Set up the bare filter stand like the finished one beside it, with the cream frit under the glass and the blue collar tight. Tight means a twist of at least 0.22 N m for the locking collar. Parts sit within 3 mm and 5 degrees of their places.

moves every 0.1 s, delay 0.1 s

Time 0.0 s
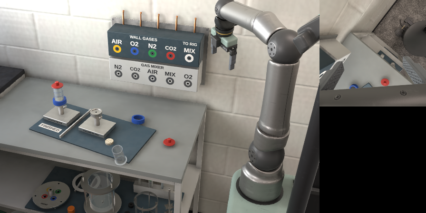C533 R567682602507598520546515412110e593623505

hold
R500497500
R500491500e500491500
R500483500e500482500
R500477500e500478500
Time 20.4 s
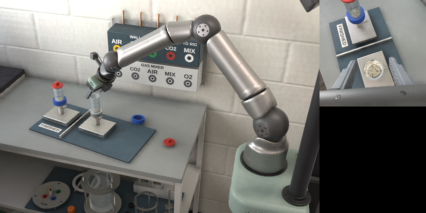C533 R439712599458583536566500575061e546631562

R529497512490501493500e520500520
R535522514487501492503e518508527
R538534515486501491500e515512528
R538535513487501490504e513513527
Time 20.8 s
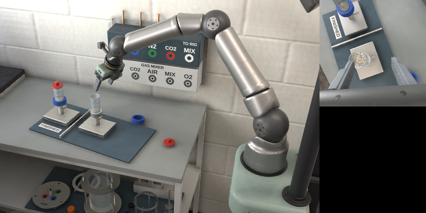C533 R453717605469593521567506574067e555633572

R538535512487501490500
R538535513486501491504
R538535514486500491500
R537534513487500491500
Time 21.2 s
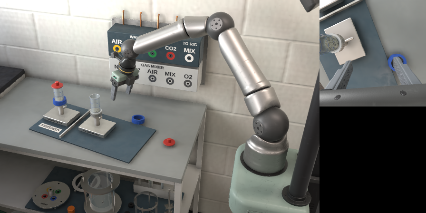C533 R468731610481598504569511571075e560641584

R533536511488500492500
R528537509490500493500
R517531506494500496500
R507522503498500498503
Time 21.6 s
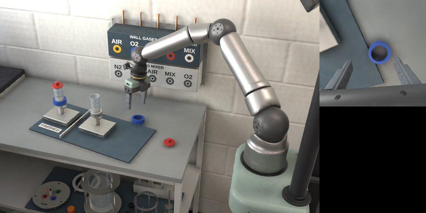C533 R482747614492599487570515569075e563651593

R502512501
hold
hold
hold
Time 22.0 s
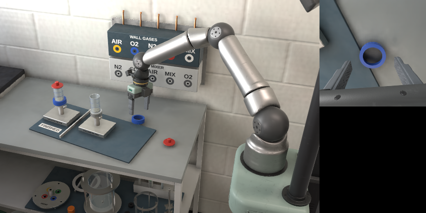C533 R483751615493599487571515569078e562652593

R500500500
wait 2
R499506499
R499512499500500500496
R498518498
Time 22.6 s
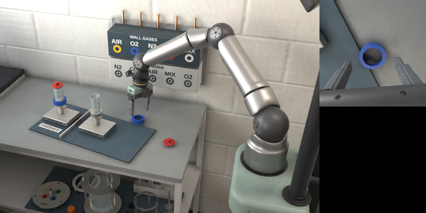C533 R482755614493599487571515569074e562654594

R498520498500500499493
R499518498
R499512499
R500505499
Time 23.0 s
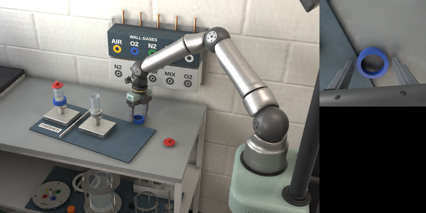C533 R482761614494599486571514569070e559658595

hold
hold
R500500500500500500496
hold
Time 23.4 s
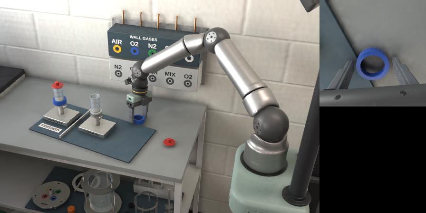C533 R482762614493599487571514569069e559658595

hold
hold
R500500500500500500480
hold
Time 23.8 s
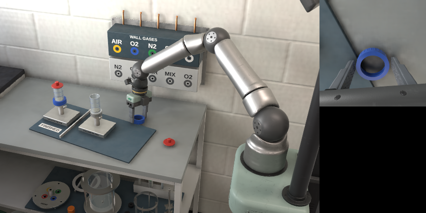C533 R482762613493599487571514569057e559658595

hold
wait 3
R498491499
R494480498
R486469495501501500500
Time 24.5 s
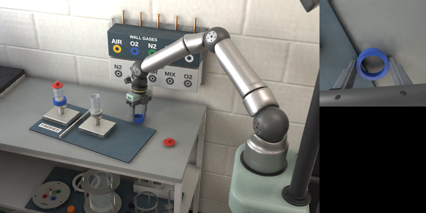C533 R481757613493599487571514569057e559656594

R479461492502502499500
R474458490502503498500
R471459489502503498500
R470460489503503498500
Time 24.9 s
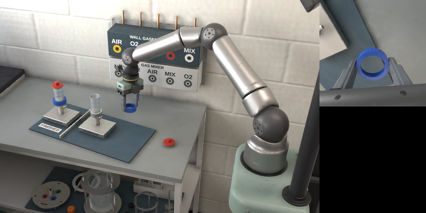C533 R470740609495599490574511567057e553650587

R469459488503503499500
R469460487503503499500
R468461488503503498500
R467462488503503498500
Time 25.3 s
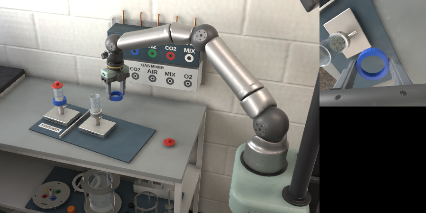C533 R456722604497600495577506564057e542649578

R467465487503503498500
R470474488503503499500
R472482490503503499500
R476491492502502499500
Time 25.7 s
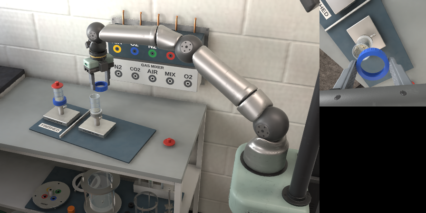C533 R442709599499600499580501560057e527658567

R486514494501501499500
R496532499
R500530502
R500520501
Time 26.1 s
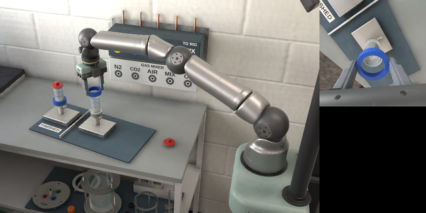C533 R439718598500600500580500559057e523664566

R500509500
hold
hold
hold
R500502500
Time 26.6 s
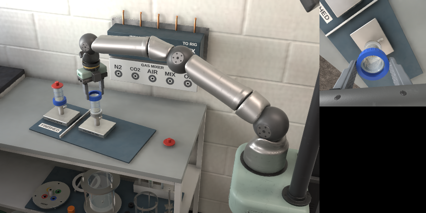C533 R439721598500600500580500559057e524664567

R500505500
R500506500
R500506500
R500507500
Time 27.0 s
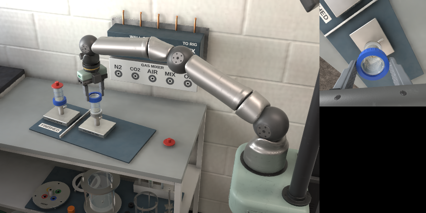C533 R439723597500600500580500559057e524664567

R500509501
R500514500
R500519500
R500521500
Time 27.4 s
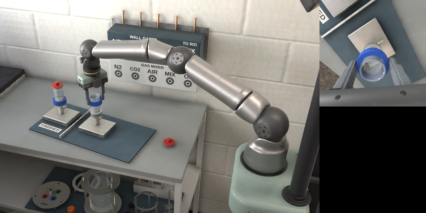C533 R439731598500600500580500559057e524665569

R500520500
R500516500
R500512500
R500508500
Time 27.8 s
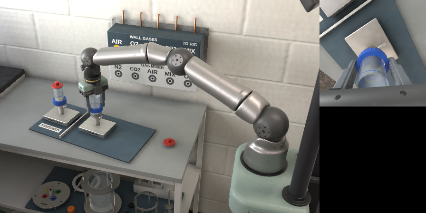C533 R439737598500600500580500559057e524667570

R500506500
R500505500e502503503
R500505500
hold
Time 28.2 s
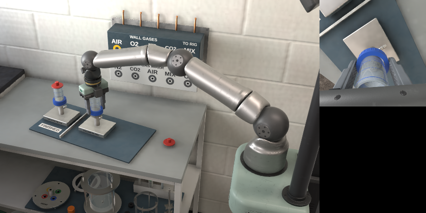C533 R439739598500600500580500559057e524669571

hold
R500502500500523500500
R500502500500547500500
R500502500500554500500
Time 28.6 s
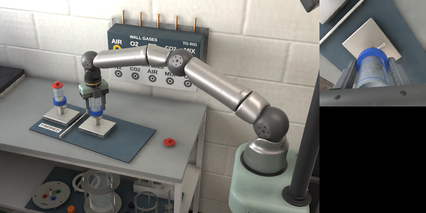C533 R439739598500600500598500519057e524668570

R500502500500555500500
R500502500500555500500
R500502500500555500500
R500502500500555500500
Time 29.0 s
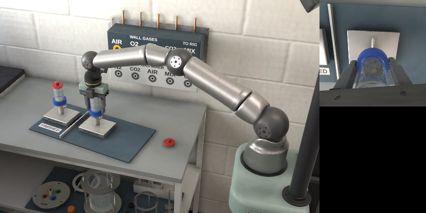C533 R439739598500600500586500449057e523666567

R500502500500555500500
R500502500500556500500
R500502500500556500500
R500502500500555500500e498499497
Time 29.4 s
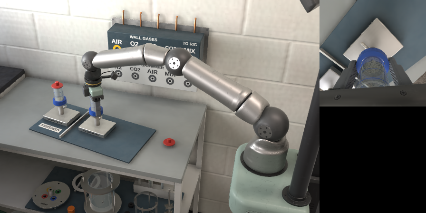C533 R439739597500600500508500400057e522665564

R500502500500555500500
R500502500500555500500
R500502500500555499500
R500502500500555500500
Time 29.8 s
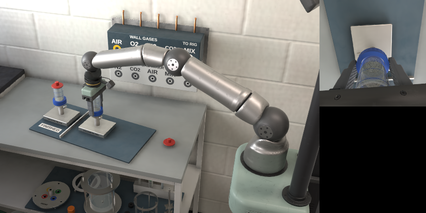C533 R439739597500600500440500420057e520664562

R500502500500555500500
R500502500500555500500
R500502500500555500500
R500502500500556500500
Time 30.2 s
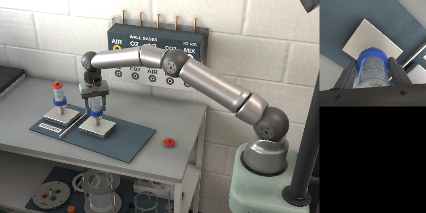C533 R439739597500600500400500491057e519664559

R500502500500555500500
R500502500500555500500
R500502500500554500500
R500502500500551500500
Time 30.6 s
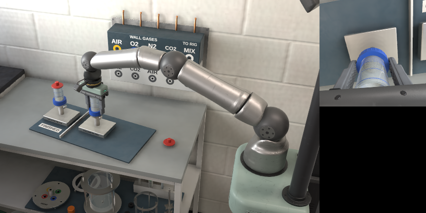C533 R439739597500600500426500567057e517664556

R500502500500544500510
R500502500500526500500
R500501500500509500500
hold
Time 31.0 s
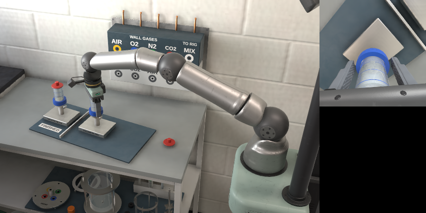C533 R439740597500600500460500592067e516664554

R500500500500496500500
R500500500500477500500
R500500500500457500500
R500500500500449500500
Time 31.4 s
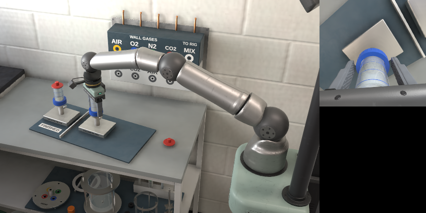C533 R439740597500600500431500573067e517664555

R500500500500447500500e505499510
R500500500500446500500
R500499501500446500500
R500500500500447500500
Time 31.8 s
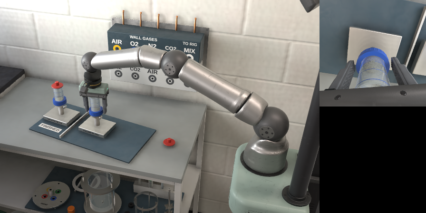C533 R439740598500600500401500489067e519664559

R500500500500447500500
R500500500500447500500
R500500500500447500500
R500500500500447499500
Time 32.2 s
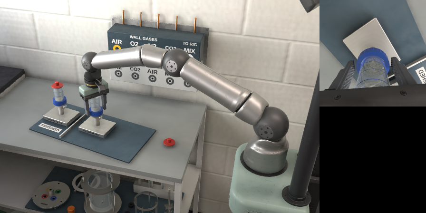C533 R439740598500600500440500420067e520664562

R500500500500447499500
R500501499500446500500
R501501500500446500500
R500500501500447500500
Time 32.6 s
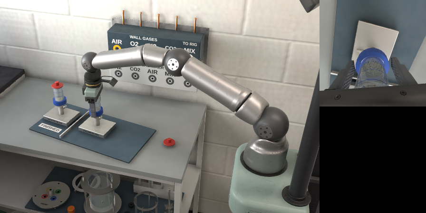C533 R439740598500600500518500402067e521665564

R499500500500447500500
R500500500500447500500
R500500500500447500500
R500500500500447500500
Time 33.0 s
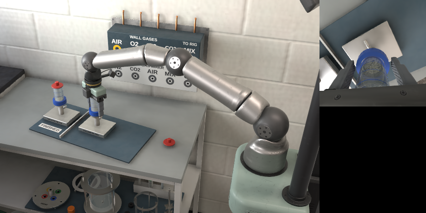C533 R439740597500600500578500437067e522666567

R500500500500446500500
R500500500500447500500
R500500500500447500500
R500500500500447500500e503505508
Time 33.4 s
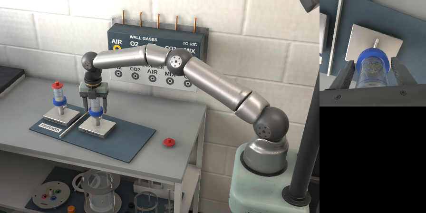C533 R439740597500600500597500524067e523667569

R500500500500450500500
R500500500500469500500
R500500500500490500500
hold
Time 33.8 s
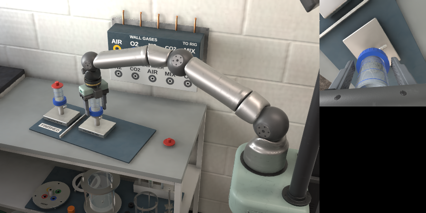C533 R439740597500600500581500558067e524669571

R500501500500500500479
hold
R500500500
hold
hold
